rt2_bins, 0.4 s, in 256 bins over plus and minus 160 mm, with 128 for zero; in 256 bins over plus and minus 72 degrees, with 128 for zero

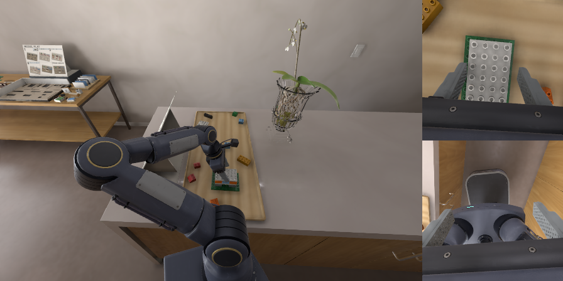R 367 -77 446, 0 0 -100, 0 -100 0, 110. L 153 465 91, 38 -15 -91, -30 -95 3, 70. Base. Head 76 44. Camera -11 81 678, 17 70 -70, 97 -24 0

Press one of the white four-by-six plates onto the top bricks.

0 129 128 128 128 128 128 0 124 116 126 141 160 129 179 128 128 128 128 128
